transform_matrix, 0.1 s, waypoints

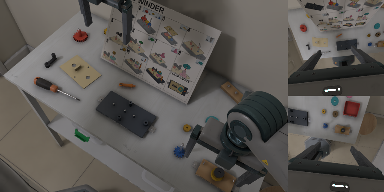R 396 -343 229, 0 0 -100, 0 -100 0, 128. L 574 96 311, 0 0 -100, 0 -100 0, 128. Base. Camera 137 -278 850, 47 26 -85, 52 -86 3
right matrix: 1.000 -0.001 -0.003 0.396 -0.001 -1.000 0.003 -0.343 -0.004 -0.003 -1.000 0.229; gripper: 0.128
left matrix: 1.000 0.000 -0.004 0.574 0.000 -1.000 0.003 0.096 -0.004 -0.003 -1.000 0.311; gripper: 0.128
base: 0.000 0.000 0.000

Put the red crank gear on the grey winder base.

right matrix: 1.000 -0.001 -0.001 0.395 -0.001 -1.000 0.001 -0.343 -0.001 -0.001 -1.000 0.230
left matrix: 1.000 0.000 -0.001 0.573 0.000 -1.000 0.001 0.098 -0.001 -0.001 -1.000 0.311
base: 0.016 -0.017 -0.008
